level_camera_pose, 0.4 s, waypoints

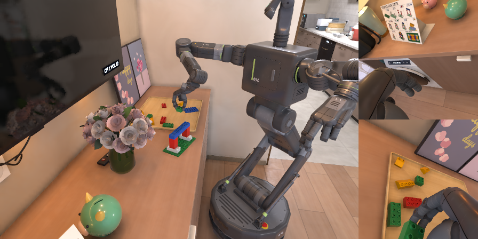R 1 535 1144, -1 100 0, -80 -1 59, 25, tips 15 24 124, 24 64 126, 6 65 125, -9 40 59, -21 39 54. L 392 364 546, 0 100 0, 84 0 54, 77, tips 15 0 124, 24 -93 126, 6 -93 125, -10 -40 66, -21 -39 60. Base. Camera 692, 0 47 88, 100 0 0
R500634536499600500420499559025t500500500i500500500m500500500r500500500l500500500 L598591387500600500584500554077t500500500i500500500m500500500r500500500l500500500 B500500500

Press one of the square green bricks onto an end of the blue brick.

R507637516500600500414499551011t505536486i497480493m499484493r499501498l500501498 L598591386500600500584500554077i500499500r500500499
